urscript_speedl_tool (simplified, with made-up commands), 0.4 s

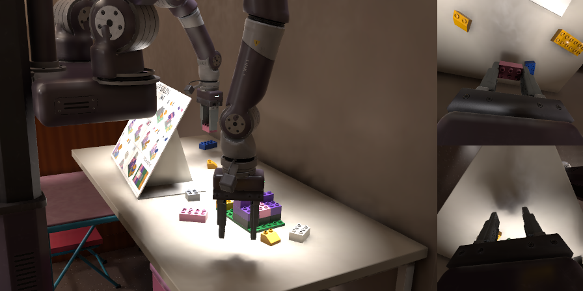R 44 412 854, 1 100 0, -100 1 7, 50. L -27 373 1600, 0 100 2, -51 -1 86, 46. Base. Camera 481, 0 27 96, 100 -2 0

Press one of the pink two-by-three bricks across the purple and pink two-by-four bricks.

right: speedl(in_tool([0.000, -0.001, 0.001, 0.00, 0.00, 0.00]), a=5)
right: rq_move(118)
left: speedl(in_tool([0.055, -0.235, -0.018, 0.02, 0.00, -0.64]), a=5)
left: rq_move(156)
set_base([0.000, 0.000, 0.000])
